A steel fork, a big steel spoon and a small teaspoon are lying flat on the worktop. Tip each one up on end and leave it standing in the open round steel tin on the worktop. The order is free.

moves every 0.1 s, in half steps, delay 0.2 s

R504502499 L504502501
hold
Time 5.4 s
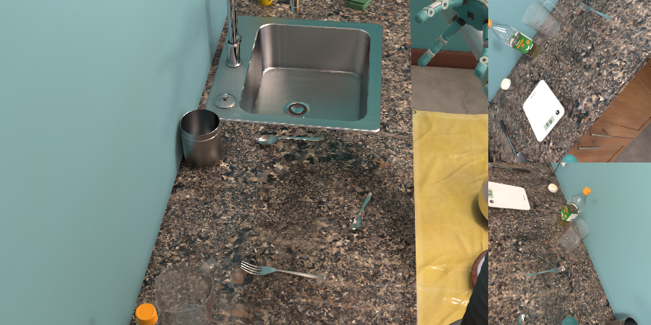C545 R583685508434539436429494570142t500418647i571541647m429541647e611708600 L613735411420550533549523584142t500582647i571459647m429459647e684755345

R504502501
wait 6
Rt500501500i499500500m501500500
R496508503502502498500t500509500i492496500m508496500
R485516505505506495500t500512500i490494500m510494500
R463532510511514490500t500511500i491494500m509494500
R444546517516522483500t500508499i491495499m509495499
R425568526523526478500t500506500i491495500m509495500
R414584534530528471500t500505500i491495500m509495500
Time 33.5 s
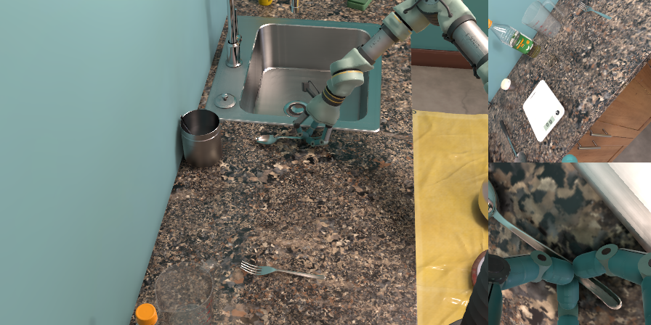C545 R530818592458591496590542508003t500495631i511505633m490504633e610724605 L613735412420550533549523584142t500582647i571459647m429459647e684755345

R504448497t500502498i493497495m508497495
R504460499t500503498i492497494m509497494
Ri491497494m509496494
Rt500503498i490497494m510496493
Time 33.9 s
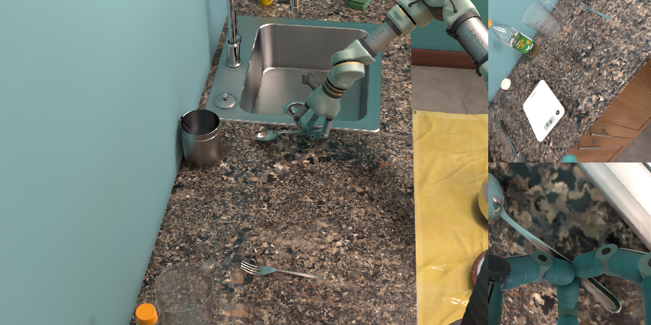C545 R530811592458591496590542508003t500495631i512505632m490504633e612721605 L613735411420550533549523584142t500582647i571459647m429459647e685755345

R502500500t500504497i490496493
Ri489496493m512496492
R504492499i489496492m512495491
R502480500t500505497i488495492m513495491
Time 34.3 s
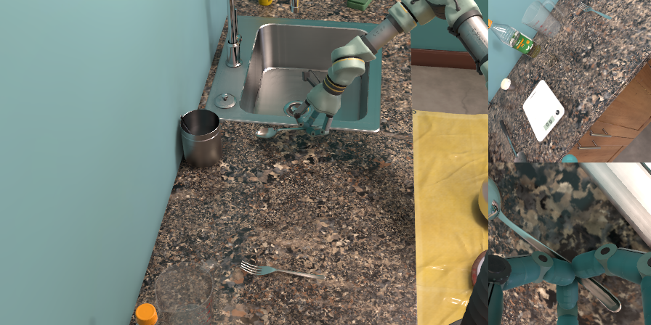C545 R530810592458591496591542508002t500496630i511504632m490504633e613719605 L613735411420550533549523584142t500582647i571459647m429459647e685755345

R502478500t500505496i487495491m514495490
R502484500m514494490
Rt500506496i486495490m515494489
Rt500506495i486494489m516494488
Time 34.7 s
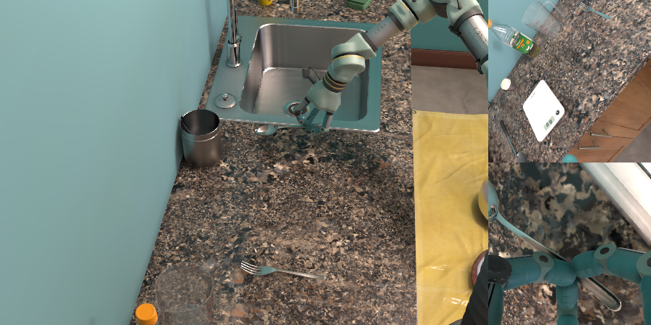C545 R530807592458591496590542508002t500496630i511504632m490504633e614718605 L613735411420550533549523584142t500582647i571459647m429459647e685755345

Ri485494489m516493488
Rt500507495i484494488m517493487
R502498500t500507494i484494487m517493486
R498488500i483493487m518493486
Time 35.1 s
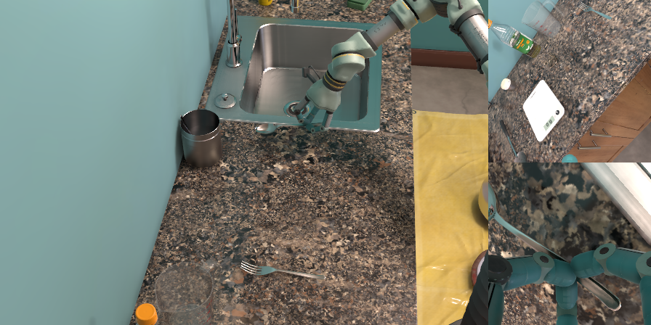C545 R530806592458591496590542508001t500497630i511503632m489503632e614718605 L613735411420550533549523584142t500582647i571459647m429459647e685755345

R492472501498502500500t500508494i483493486m519492485
R478444504494510503500 L504502499
R464418504488522504500
R446394503477538508500t500507494
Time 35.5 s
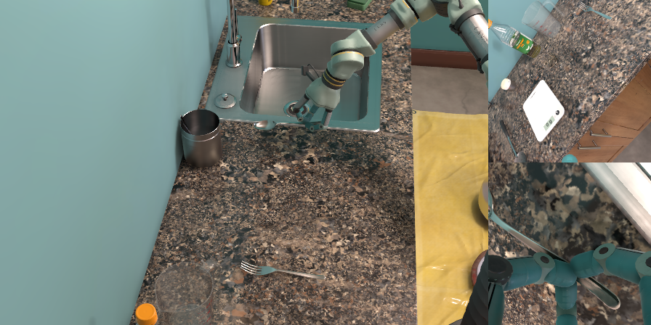C545 R529804592458591496591542508001t500497629i511503632m489503632e614718605 L613735411420550533549523584142t500582647i571459647m429459647e685755345

R431382501465554510500
R418380497454568514500
R410386494445578513500
R405396491437584512500t500505496i485495489m516494488e453516487
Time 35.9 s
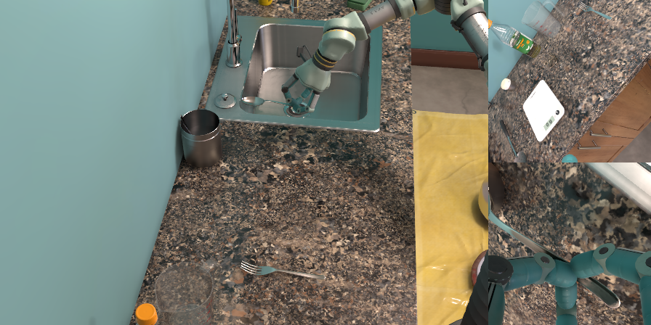C545 R522790592455589495589544488000t500498629i511503632m490503632e615716604 L613735411420550533549523584142t500582647i571459647m429459647e685755345

R405406487431588511500t500503498i489497492m513496491e445522485
R404416485427590512500t500500499i492499495m510498494e443528483
R404424483423590511500t500498501i495500498m506500497
R405432479418590509500
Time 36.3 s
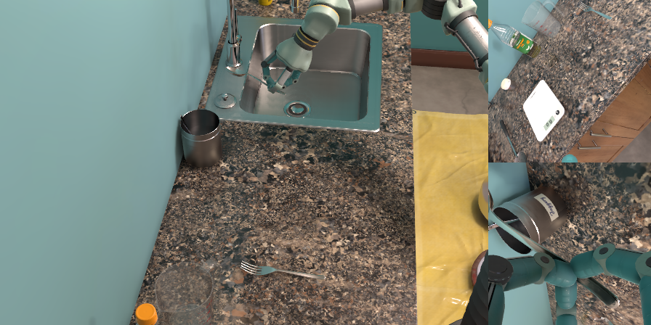C545 R504770591444582488565534432001t500497630i511503632m490503632e609718603 L613735411420550533549523584142t500582647i571459647m429459647e685755345

R405440477412588506500i495500497
R407448475410584505500t500501499i494499496m507499496
R410456472410578505500i494498495m508499495
R427468475419566503500t500502499i493497495m509498495e425576462
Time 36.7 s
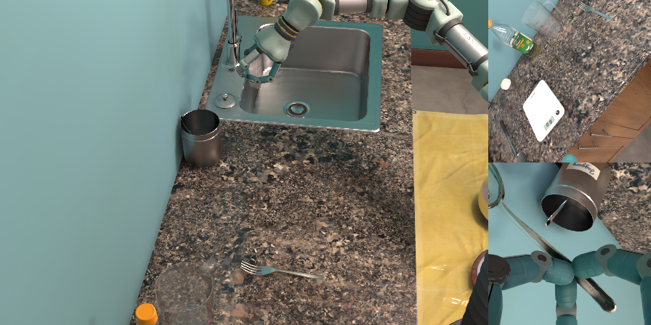C545 R488759587434573483522497403003t500495631i511505633m489503633e599723600 L613735412420550533549523584142t500582647i571459647m429459647e685755345

R457482483446544503500t500503498i492497494m509498494
Rm510498493
Rt500503498i491496494m511497493
Ri490496493
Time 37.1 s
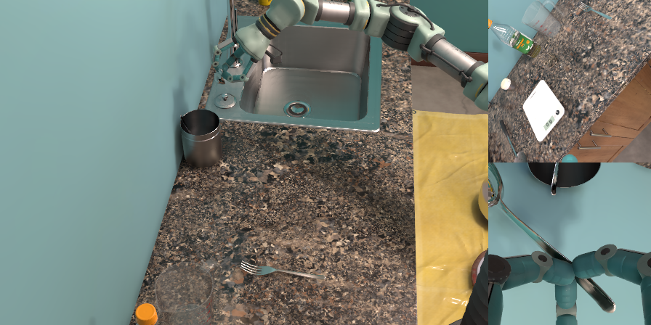C545 R474753584427564478489458410002t500496630i511505632m489503633e588734594 L613735411420550533549523584142t500582647i571459647m429459647e685755345

Rt500505497i489495493m513496492
Ri488495492m513496491
R514506498i489496493m513496492
Rt500502500i493498496m509498495
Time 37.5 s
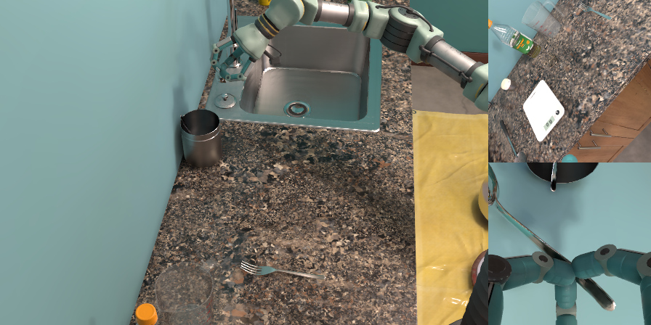C545 R474753584426564479488456411001t500496630i511504632m489502633e587735594 L613735412420550533549523584142t500582647i571459647m429459647e685755345

Rt500500501i495499497m507500496
hold
R514504498m507499496
R510504496498502502500
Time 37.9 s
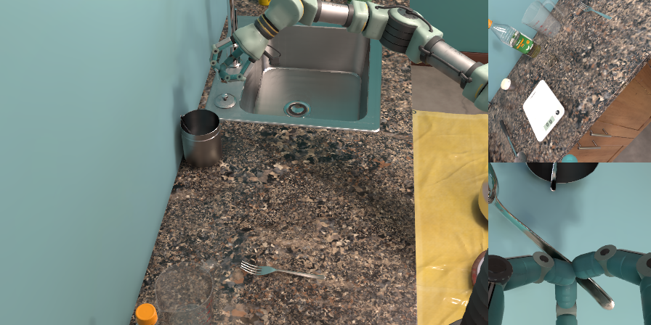C545 R474753583426564479488456411001t500496631i511505633m489503633e587735594 L613735411420550533549523584142t500582647i571459647m429459647e685755345

R500504490490508504500 L504502499
R489506482481518505500t500501500i494498497m508499496
R477506471463530508500
R464504465447544511500
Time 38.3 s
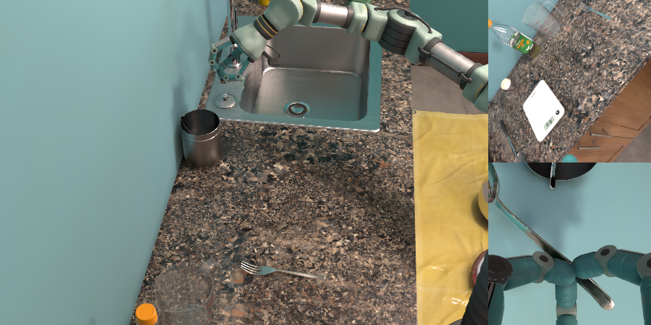C545 R472752583425562479487454412002t500496631i511505633m489503633e586736593 L613735412420550533549523584142t500582647i571459647m429459647e685755345

R459504460437548512500
R461502460437544514500
R468502467449534512500
R480502475465522510500t500501499
